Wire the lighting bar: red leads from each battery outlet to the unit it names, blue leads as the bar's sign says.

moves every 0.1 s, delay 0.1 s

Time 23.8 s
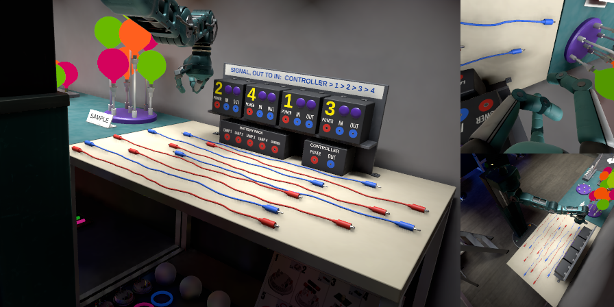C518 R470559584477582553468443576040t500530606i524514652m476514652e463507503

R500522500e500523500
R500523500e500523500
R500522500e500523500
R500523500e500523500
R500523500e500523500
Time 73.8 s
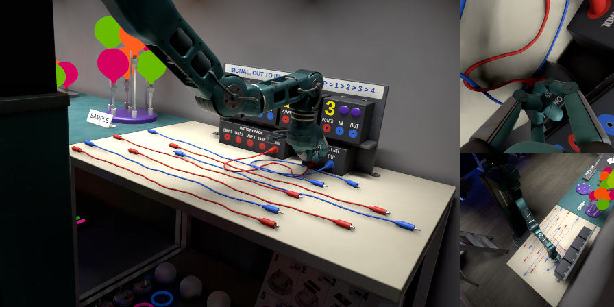C518 R563587519539576552545435561012t500530606i503502645m492505648e496536460

hold
Ri509505503
Ri503502501
hold
Ri499500500
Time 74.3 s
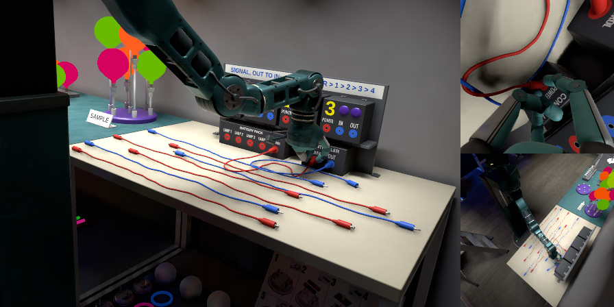C518 R563587519539576552545435561030t500530606i518510652m483510652e496536460

hold
hold
R495495494
R491490487
R490490486
R493493490
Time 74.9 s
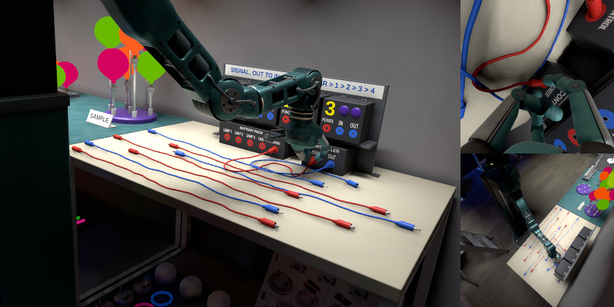C518 R561584516539576552545435561030t500530606i517510652m483510652e494540458

R496497495
hold
hold
hold
R500499500
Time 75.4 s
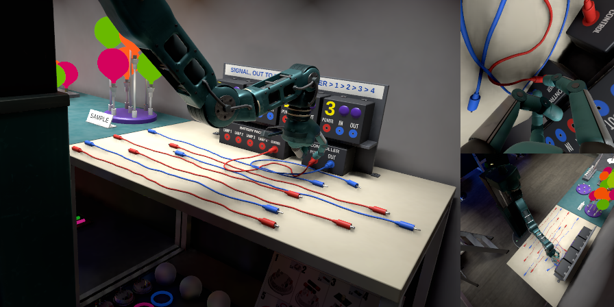C518 R559583514539576552545435561030t500530606i517510652m483510652e493541457

hold
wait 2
R502506503501500499500
R504513506502500499500
R504515506
R503511504
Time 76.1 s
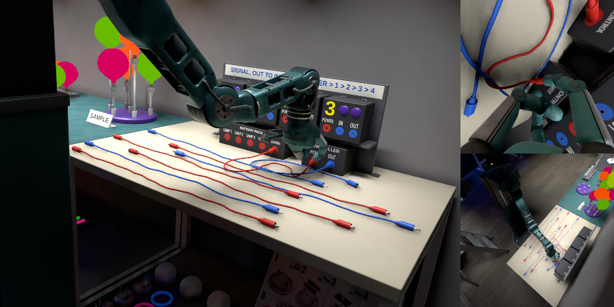C518 R561587515539575554544434560030t500530606i517510652m483510652e493541457

R501506502500500499500
hold
hold
hold
Ri495497500m505497500
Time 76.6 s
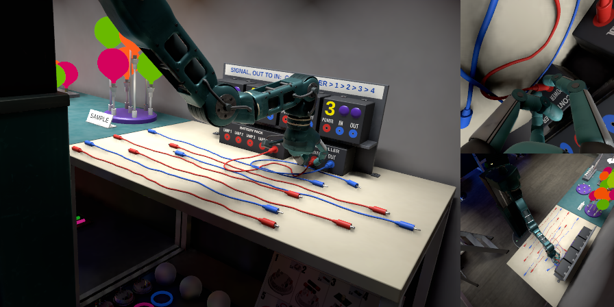C518 R561589516540574554544433560030t500530606i517510652m482510652e493541457

hold
Rm506496500
Rm508495499
Rm510494499
Rm510494497
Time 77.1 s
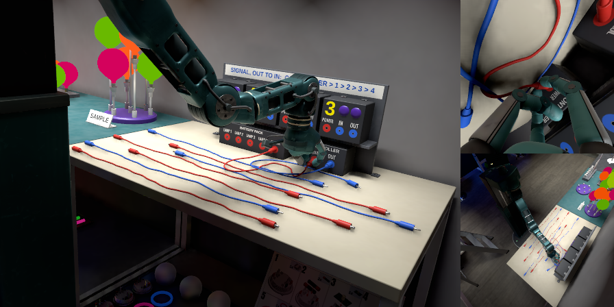C518 R561589516540574554544433560023t500530606i513508653m488507654e493541457

Ri497498499m510494495
Ri496498499m508496494
Ri494497498m504497494
Ri493496497m499501496
Ri497498499m494503500
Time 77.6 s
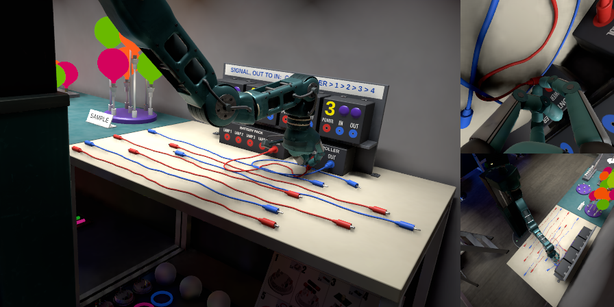C518 R561589516540574554544433560015t500529606i509505652m494503648e493541457

Ri501501500m494503503
Ri503502501m496502504
Ri504502501
Ri484491487m519489486
Rm519489486
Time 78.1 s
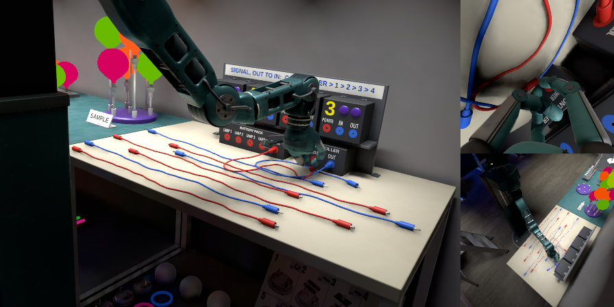C518 R561589516540574554544433560015t500530606i508504650m492505650e493541457

Ri485491488m515491488
hold
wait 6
Ri512507505m488507505
hold
hold
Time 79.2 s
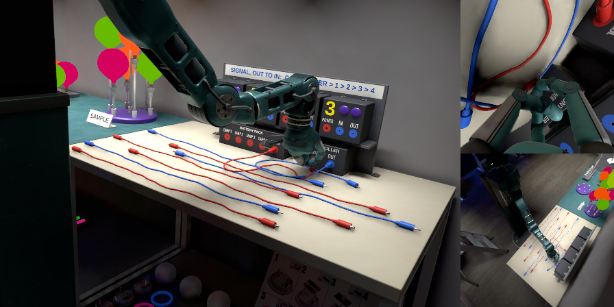C518 R561589516540574554544433560022t500529607i512507650m488507650e493541457

Ri505503502
hold
hold
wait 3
R499498498499503501500
R499496496498507502500
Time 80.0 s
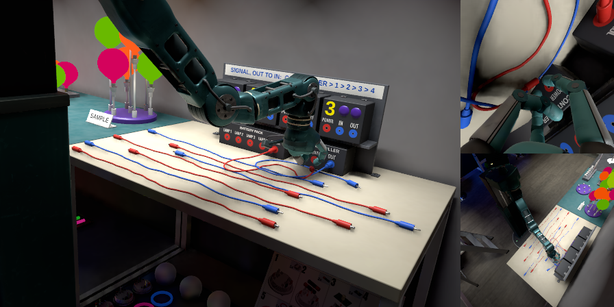C518 R561589516540574553544433560029t500530606i517510652m483510652e493541457

R498494495497508503500
R498495495497507503500
R499496496498506502500
R499498497498504501500
R499499499499502501500
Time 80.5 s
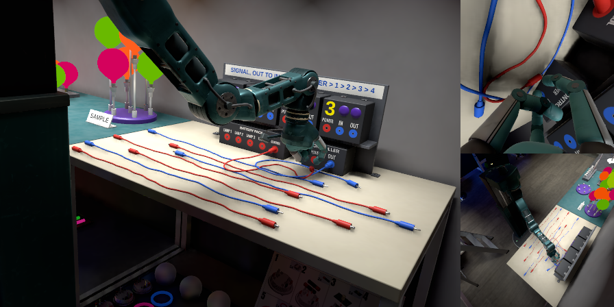C518 R560586513543578545554438556029t500530606i517510652m483510652e493540458

hold
hold
hold
R500496498501494497500
R499492495502488493500
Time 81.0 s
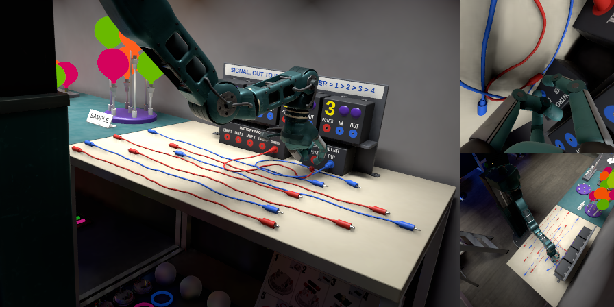C518 R560586513543578546552437558029t500530606i517510652m483510652e493540458

R499490493500485493500
R500489494498484495500
R500488495497484496500
R500488495496484495500
R500488495495483495500
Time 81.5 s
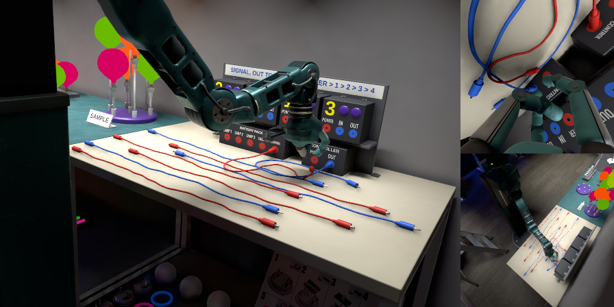C518 R560580510536576555527436571029t500530606i517510652m483510652e492543455

R500488495495483496500
R500488495494484497500
R500489496493484498500
R501489497493484499500
R502490499492485499500
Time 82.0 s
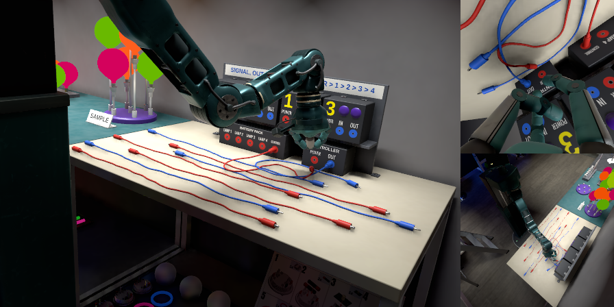C518 R559574508522581555500444583029t500530606i517510652m483510652e495539456

R503492501492485501500
R505494504492487503500
R508498507492494508500
R508501511492500511500
R508502511493503511500
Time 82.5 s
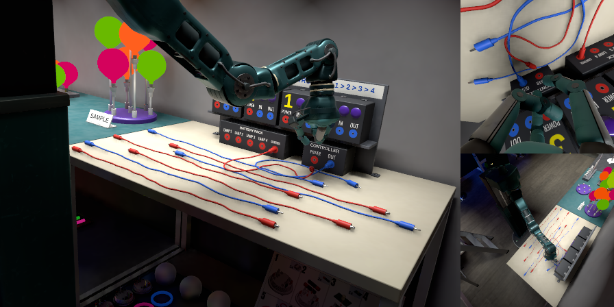C518 R562572510504589545491455589029t500530606i517510652m483510652e505525463

R505502508495503508500
R502501503497502504500
hold
hold
hold
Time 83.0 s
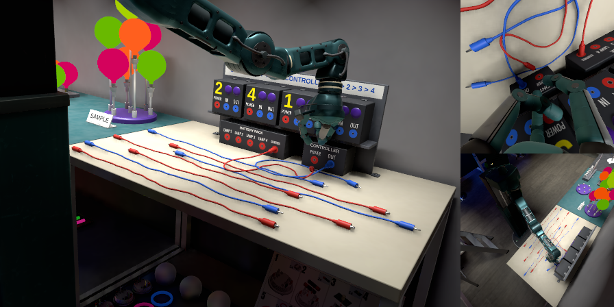C518 R563572512499591541497459591029t500530606i517510652m483510652e509514467

R500501500
R500506500e500504500
R499513500e500511500
R499520500e500516500
R500521501e501517501
R501520501e501517501
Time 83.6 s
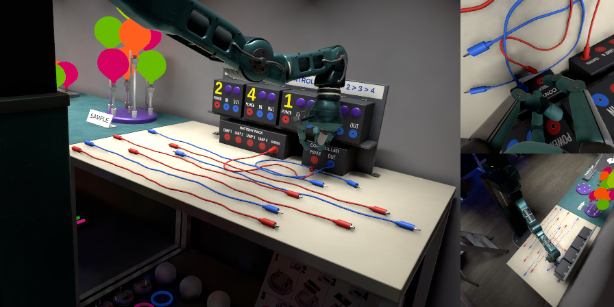C518 R563579512499591541497459591029t500530606i517510652m483510652e509520467

R500517500e501518500
R500512499e501518500
Re501512500
R500500500
hold
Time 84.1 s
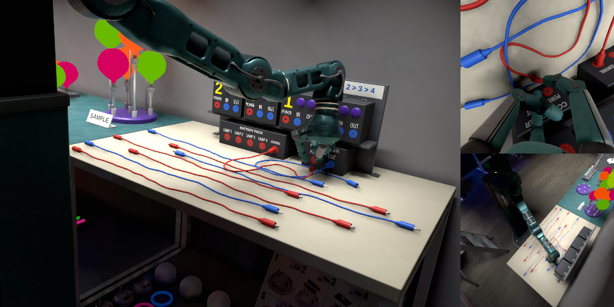C518 R563585512499591541497459591029t500530606i517510652m483510652e509527467

hold
hold
R501509500504501501500
R502517501507502501500
R502519500505502500500
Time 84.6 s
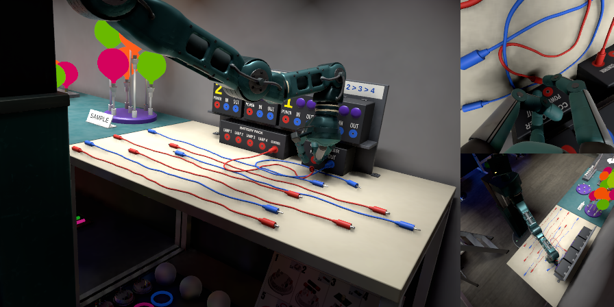C518 R564589513499589545499455589029t500530606i517510652m483510652e509529465

R501514500502501500500
R500508500
Rm500500501
hold
Rm500500501
Ri491495500m498501500
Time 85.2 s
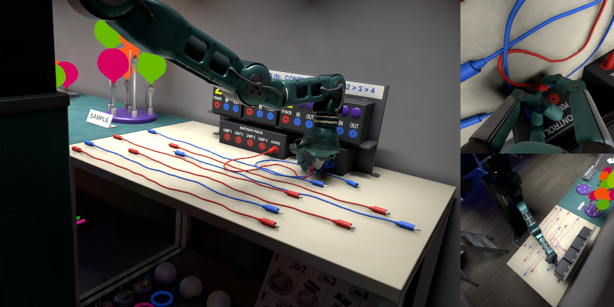C518 R564592513499588547499453588029t500530606i517510652m483510653e509530465

Ri477487486m501499500
Ri477487485m521488490
Ri479488483
R501501500i479488481
hold
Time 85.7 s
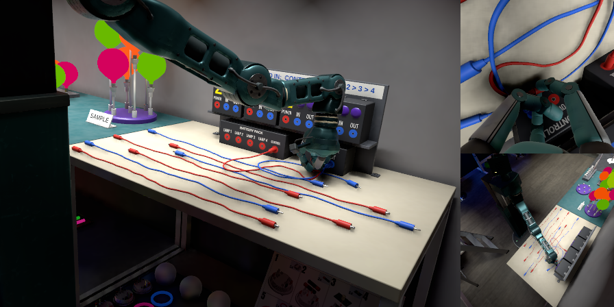C518 R564592513500588547499453588021t500530606i505503648m482510654e509530465

hold
Rm522487488
hold
hold
R497497502502502500500
R492493503504504500500
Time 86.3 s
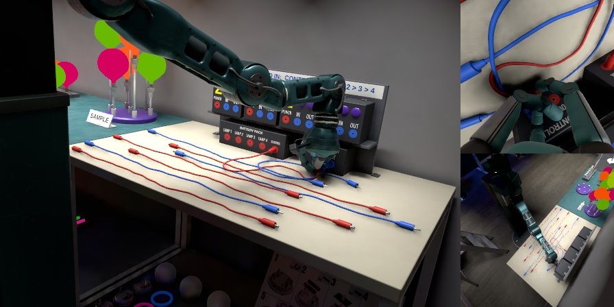C518 R564592513500588547499453588021t500530606i505503647m482511654e508531464

R487495505507508500500
R485499506511511499500
R484502506513513499500
R485503505512512499500
R489506504509509500500
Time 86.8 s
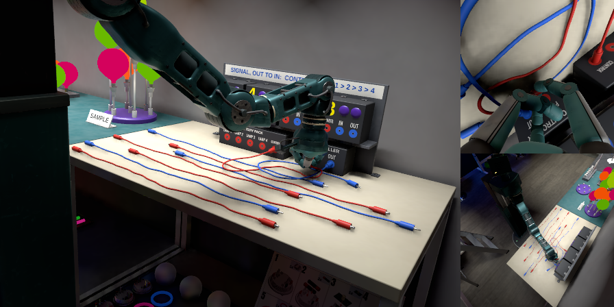C518 R557591516512579560513439578021t500530606i495497639m481511654e498548458

R494508503506505500500i496498497m516491491
R498505501503502500500i496498496m509495494
R500502500501501500500
Rt500498499
Rt500496496m508495495
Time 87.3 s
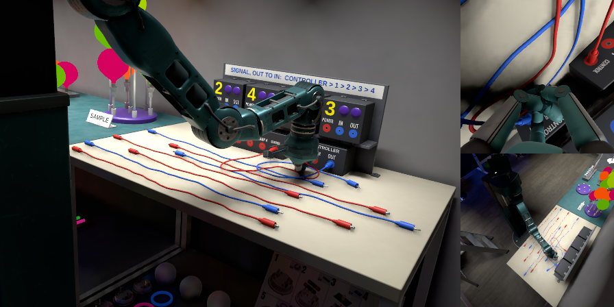C518 R555593517516574565519433572015t500530605i488493632m497502647e495552456

Rt500497496
Rt500500502
Rt500502505
Rt500502505
R499494498501500499500t500502506
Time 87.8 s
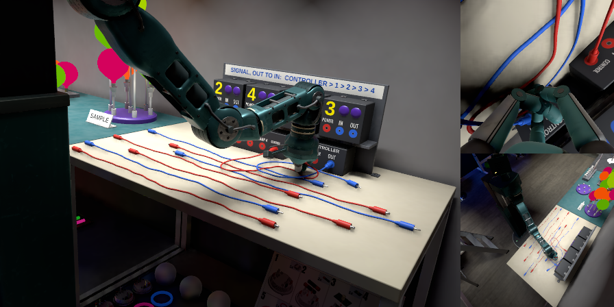C518 R555593517516574565519433572014t500529604i487492631m498501646e495552456

R497486496501500498500t500500503
R497484496501500498500t500497498
R497487497502500498500t500494500
R498493498t500492502
R499497499t500492502
